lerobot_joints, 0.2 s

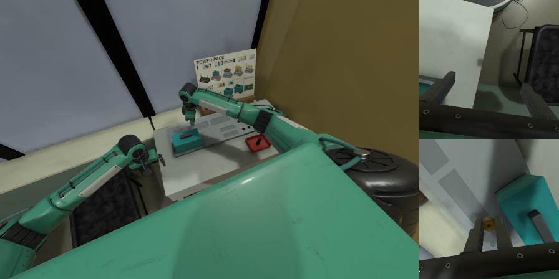R joints 52 25 -58 81 53 -95 -20, 648 -157 868, 1 0 -100, -90 45 -1, 19. L joints 43 34 -68 110 52 -96 67, 473 123 845, 0 0 -100, 0 100 0, 110. Torso joints 716. Base. Camera 120 -28 1494, 50 -23 -83, -41 -91 0
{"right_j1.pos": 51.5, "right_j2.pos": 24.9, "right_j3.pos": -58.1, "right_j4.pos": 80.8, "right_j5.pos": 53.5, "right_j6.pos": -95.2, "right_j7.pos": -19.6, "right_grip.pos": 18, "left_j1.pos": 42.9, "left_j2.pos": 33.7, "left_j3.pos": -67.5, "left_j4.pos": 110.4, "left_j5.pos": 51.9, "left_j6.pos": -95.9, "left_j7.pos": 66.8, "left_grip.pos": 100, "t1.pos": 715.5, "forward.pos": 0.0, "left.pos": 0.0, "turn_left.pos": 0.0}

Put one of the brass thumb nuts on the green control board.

{"right_j1.pos": 51.7, "right_j2.pos": 33.6, "right_j3.pos": -57.5, "right_j4.pos": 87.9, "right_j5.pos": 58.1, "right_j6.pos": -96.0, "right_j7.pos": -34.6, "right_grip.pos": 0, "left_j1.pos": 42.9, "left_j2.pos": 33.6, "left_j3.pos": -67.5, "left_j4.pos": 110.4, "left_j5.pos": 51.9, "left_j6.pos": -96.0, "left_j7.pos": 66.8, "left_grip.pos": 100, "t1.pos": 715.5, "forward.pos": 0.0, "left.pos": 0.0, "turn_left.pos": 0.0}
